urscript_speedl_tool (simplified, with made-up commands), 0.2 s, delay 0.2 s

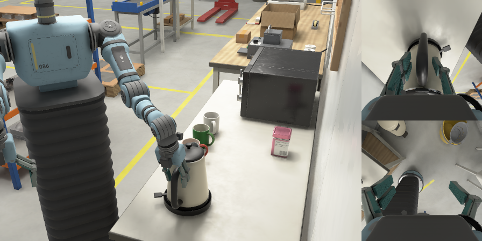R -456 604 779, 0 100 0, -91 0 -41, 120. L -21 756 1028, 16 96 22, -92 6 40, 50. Camera 930, -1 46 89, 100 1 0

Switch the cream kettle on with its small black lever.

right: speedl(in_tool([0.000, 0.000, 0.000, 0.00, 0.00, 0.00]), a=5)
right: rq_move(0)
left: speedl(in_tool([0.124, 0.125, -0.044, 0.13, 0.18, 0.09]), a=5)
left: rq_move(149)
